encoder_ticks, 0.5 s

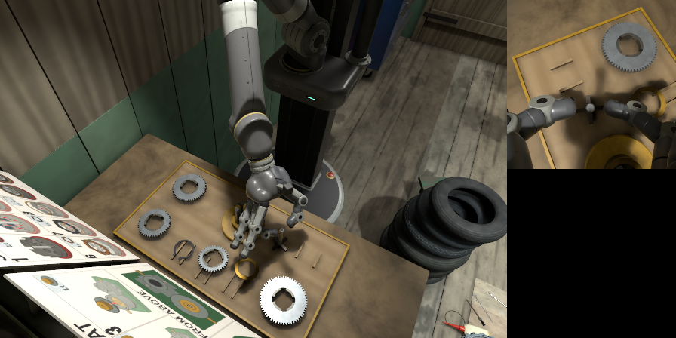R joints 24 37 40 119 37 13 -8, 596 222 99, 29 53 -80, 88 -48 0, 31, tips 0 -30 157, 30 123 159, 0 24 160, -30 123 159. Torso joints 755. Camera 1004 364 861, -55 -31 -77, -51 86 2
2327,2466,2503,3406,2469,2200,1957,31,0,-30,157,30,123,159,0,24,160,-30,123,159,755

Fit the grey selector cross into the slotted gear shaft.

2334,2504,2514,3405,2474,2163,1947,18,0,-25,157,30,124,157,0,19,158,-30,125,157,755
